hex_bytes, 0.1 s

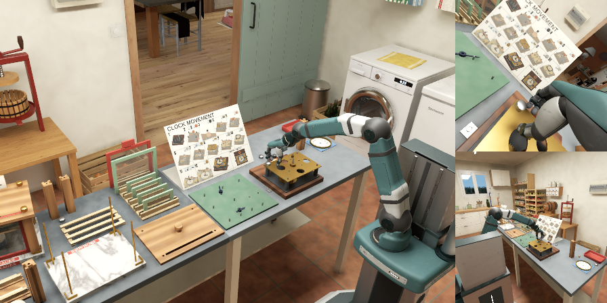R 249 1076 1651, 0 100 0, -66 0 75, 33, tips 16 24 124, 21 74 126, 4 70 125. Base. Camera 1186, 2 53 85, 100 -3 0

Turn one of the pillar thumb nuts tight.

827884803800800800AE08008008008008008007FE80D805800800800
